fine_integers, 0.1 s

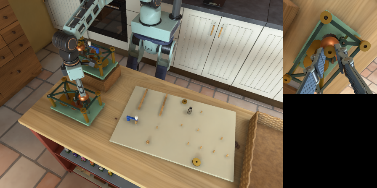R 693 -67 988, 0 -1 -100, 65 76 -1, 25. Base. Camera 1120 446 1703, -58 -26 -77, -43 90 1
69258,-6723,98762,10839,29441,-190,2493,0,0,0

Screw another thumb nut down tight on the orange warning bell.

69300,-6699,98662,15382,27366,-197,0,2,-4,0
